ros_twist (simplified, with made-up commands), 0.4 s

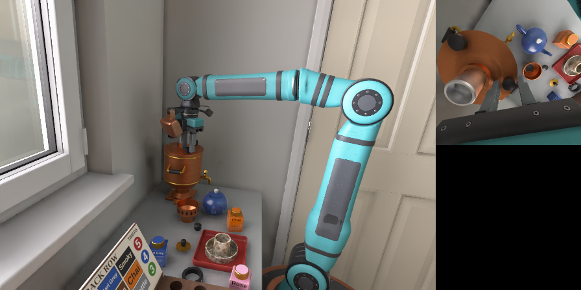R 556 99 243, 0 0 -100, -99 14 0, 35. Camera -66 806 558, 54 -79 -30, -81 -58 8

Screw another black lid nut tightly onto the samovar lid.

twist: {linear: {x: -0.002, y: 0.000, z: 0.000}, angular: {x: 0.00, y: 0.00, z: 0.00}}
gripper: {position: 0.000}
